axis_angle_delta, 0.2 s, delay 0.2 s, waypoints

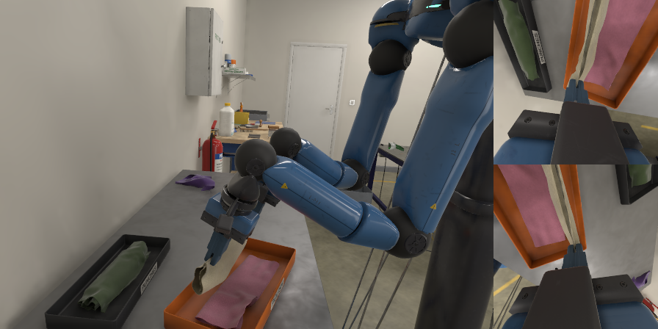R 456 39 132, 33 -10 -94, 90 -27 34, 3. L 516 241 133, 33 -10 -94, -90 27 -34, 3. Base. Camera 421 800 469, 7 -97 -24, -100 -8 5

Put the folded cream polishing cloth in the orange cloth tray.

right position: -0.1 0.8 -0.3; rotation: 0.98 0.03 0.19 0.2; gripper: 0.5
left position: 0.0 0.7 -0.3; rotation: 0.96 -0.26 0.05 0.2; gripper: 0.0
base: 0.0 -0.1 0.0
